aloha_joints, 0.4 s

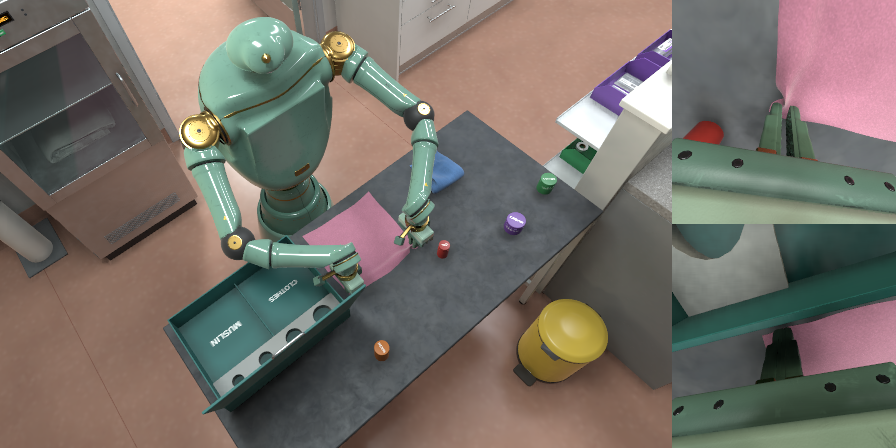R joints 69 21 -76 73 95 -102 -6, 542 -128 13, 1 0 -100, -100 5 -1, 0. L joints 76 20 -88 68 101 -93 -16, 556 131 13, 1 0 -100, -100 5 -1, 7. Torso joints 334. Base. Camera 1036 -439 1398, -43 26 -86, 62 78 -8
[1.334, 0.355, -1.530, 1.182, 1.768, -1.626, -0.280, 0.07, 1.203, 0.368, -1.325, 1.270, 1.663, -1.787, -0.104, 0.00, 0.334, 0.000, 0.000, 0.000]

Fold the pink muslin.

[1.346, 0.366, -1.531, 1.211, 1.785, -1.647, -0.256, 0.05, 1.220, 0.369, -1.328, 1.276, 1.698, -1.823, -0.082, 0.10, 0.334, 0.000, 0.000, 0.000]
